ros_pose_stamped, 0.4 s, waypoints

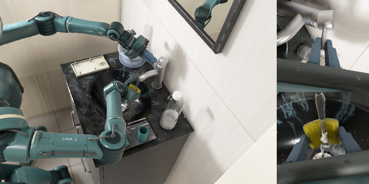R 610 -87 823, 67 22 -71, 31 -95 -1, 63. L 693 -102 1009, 57 -62 -55, 33 -44 84, 10. Base. Camera 138 -679 1758, 41 48 -78, 82 -56 9
right_pose: {position: {x: 0.6103, y: -0.0872, z: 0.8234}, orientation: {x: -0.914, y: -0.144, z: -0.375, w: 0.064}}
right_gripper: {position: 0.0627}
left_pose: {position: {x: 0.6931, y: -0.1021, z: 1.0094}, orientation: {x: 0.827, y: 0.298, z: 0.186, w: 0.439}}
left_gripper: {position: 0.0103}
base: {forward: 0.0000, left: 0.0000, turn_left: 0.000}

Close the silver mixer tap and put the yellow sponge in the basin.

right_pose: {position: {x: 0.6077, y: -0.0789, z: 0.8244}, orientation: {x: -0.914, y: -0.144, z: -0.375, w: 0.064}}
right_gripper: {position: 0.0623}
left_pose: {position: {x: 0.6942, y: -0.1012, z: 1.0110}, orientation: {x: 0.824, y: 0.297, z: 0.191, w: 0.442}}
left_gripper: {position: 0.0000}
base: {forward: 0.0001, left: 0.0001, turn_left: 0.000}
